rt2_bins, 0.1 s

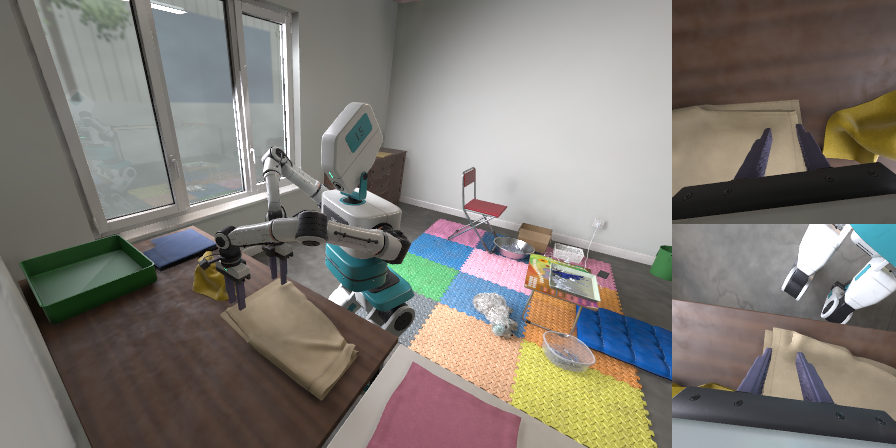R 357 -65 803, 0 0 -100, -41 91 0, 45. L 533 14 804, 0 0 -100, 42 -91 0, 45. Base. Camera 613 864 1478, -44 -80 -41, -88 47 3

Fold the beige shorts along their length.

0 127 128 123 128 128 128 166 129 128 123 128 128 128 166 128 128 128
